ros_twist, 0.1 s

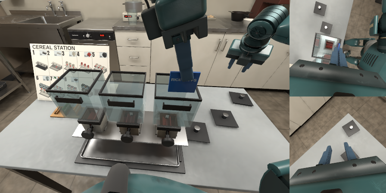R 492 -474 237, 37 -38 -85, -71 -70 0, 40. L 290 -125 368, -9 -33 -94, -97 26 0, 3. Base. Camera 112 -15 485, 73 -13 -67, -18 -98 0

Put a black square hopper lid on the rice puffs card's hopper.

right_twist: {linear: {x: 0.035, y: -0.217, z: -0.181}, angular: {x: -0.04, y: -0.05, z: -0.26}}
right_gripper: {position: 0.040}
left_twist: {linear: {x: 0.000, y: 0.000, z: 0.000}, angular: {x: 0.00, y: 0.00, z: 0.00}}
left_gripper: {position: 0.000}
cmd_vel: {linear: {x: 0.000, y: 0.000}, angular: {z: 0.00}}
